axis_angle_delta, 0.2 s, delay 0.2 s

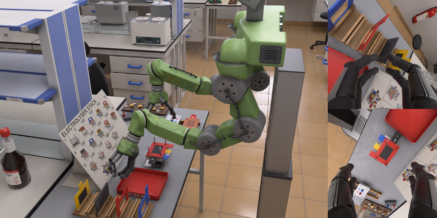R 445 -75 235, 1 0 -100, 82 57 0, 126, tips 18 -74 147, 18 74 147, -18 74 147, -18 -74 146. L 526 271 145, 31 51 -80, 70 45 55, 18, tips 19 17 147, 18 -17 146, -18 -17 146, -18 17 147. Base. Camera -21 1324 1076, 26 -84 -48, -96 -28 -4

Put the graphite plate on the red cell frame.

right position: 0.0 0.1 0.0; rotation: -0.55 0.83 -0.07 0.1; thumb: 0.0 0.0 0.0; index: 0.0 0.0 0.0; middle: 0.0 0.0 0.0; ring: 0.0 0.0 0.0
left position: 3.4 4.8 -0.5; rotation: -0.46 0.66 -0.60 30.8; gripper: 1.8; ring: 0.0 0.0 0.0
base: 0.0 0.0 0.0
